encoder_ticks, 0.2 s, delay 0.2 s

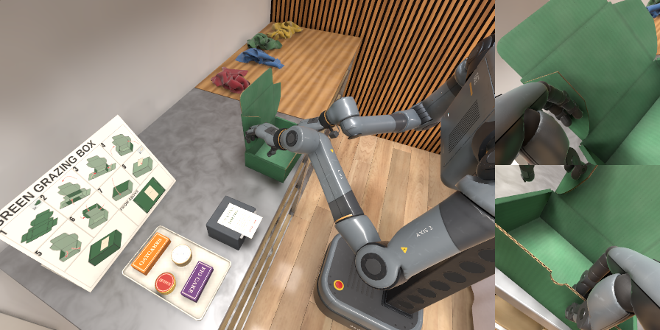R joints 6 23 -42 116 -7 -78 49, 494 -87 856, 2 0 -100, 100 1 2, 0, tips 17 37 123, 24 51 125, 6 51 124, -13 49 121. L joints 19 29 -38 110 8 -53 33, 604 57 934, 31 -13 -94, -86 37 -33, 64, tips 17 -7 123, 27 -87 125, 6 -87 125, -16 -86 121. Torso joints 694. Base. Camera 356 658 1555, 30 -59 -75, -89 -45 -1
2117,2310,1571,3367,1969,1160,2607,0,17,37,123,24,51,125,6,51,124,-13,49,121,2265,2382,1613,3296,2139,1443,2418,64,17,-7,123,27,-87,125,6,-87,125,-16,-86,121,694,0,0,2048

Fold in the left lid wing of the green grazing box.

2114,2309,1567,3358,1970,1165,2609,1,22,67,109,22,31,115,6,47,122,-13,43,118,2309,2555,1617,3313,2492,1571,2193,63,17,-7,123,27,-86,125,6,-86,125,-16,-86,121,693,0,0,2048
